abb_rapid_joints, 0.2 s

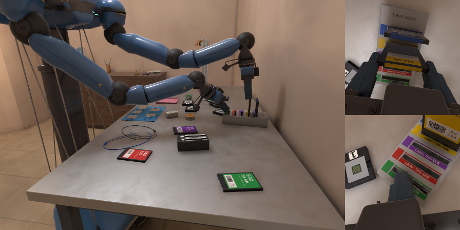R joints -34 42 62 15 -58 -20, 670 238 63, 46 58 -67, 78 -62 0, 0. L joints 3 63 46 -1 -101 4, 763 248 137, 14 2 -99, 12 -99 0, 69. Torso joints 557. Base. Camera 843 -685 349, -42 85 -32, 90 43 -3
T_ROB_R: MoveAbsJ [-33.8,41.7,61.8,15.1,-58.3,-20.4], vmax, fine, tool0;
T_ROB_R: g_MoveTo 0.0;
T_ROB_L: MoveAbsJ [2.5,63.2,45.5,-0.6,-100.6,4.1], vmax, fine, tool0;
T_ROB_L: g_MoveTo 68.8;
Set_torso [557.4];
Set_base [0.0,0.0,0.0];

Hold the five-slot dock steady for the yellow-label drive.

T_ROB_R: MoveAbsJ [-33.8,41.8,60.9,15.1,-58.1,-20.5], vmax, fine, tool0;
T_ROB_R: g_MoveTo 0.4;
T_ROB_L: MoveAbsJ [2.5,63.0,44.7,-0.6,-99.6,4.1], vmax, fine, tool0;
T_ROB_L: g_MoveTo 58.8;
Set_base [0.0,-0.1,0.0];
